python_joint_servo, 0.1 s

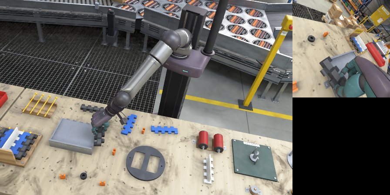R joints -5 65 -21 68 -18 23 55, 719 -146 94, -5 -5 -100, 75 -66 0, 10, tips 15 29 124, 16 64 125, 6 45 63, -10 41 57, -21 40 51. Torso joints 815. Base. Camera 1429 336 1163, -68 -25 -68, -44 89 11
arm.servo_j([-0.082, 1.128, -0.372, 1.189, -0.316, 0.399, 0.963])
arm.gripper.move(0.010)
arm.move_thumb(0.015, 0.029, 0.124)
arm.move_index(0.016, 0.064, 0.125)
arm.move_middle(0.006, 0.045, 0.063)
arm.move_ring(-0.010, 0.041, 0.057)
arm.move_little(-0.021, 0.040, 0.051)
torso.move(0.815)
base.move(0.000, 0.000, 0.000)

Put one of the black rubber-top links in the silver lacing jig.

arm.servo_j([-0.024, 1.202, -0.386, 1.045, -0.301, 0.523, 1.056])
arm.gripper.move(0.000)
arm.move_thumb(0.016, 0.041, 0.121)
arm.move_index(0.017, 0.053, 0.122)
arm.move_ring(-0.010, 0.043, 0.056)
arm.move_little(-0.021, 0.041, 0.051)
